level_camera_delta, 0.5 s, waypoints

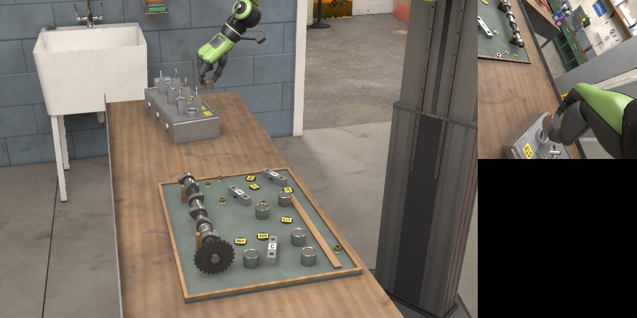R -96 503 1607, -23 94 27, -76 0 -65, 15, tips 15 26 124, 15 68 125, 6 45 63, -10 43 56. Base. Camera 1562, -1 43 90, 100 1 0

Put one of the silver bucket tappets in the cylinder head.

R444502538500505500485t502516496i502485496m500500500r500500500 B500500500
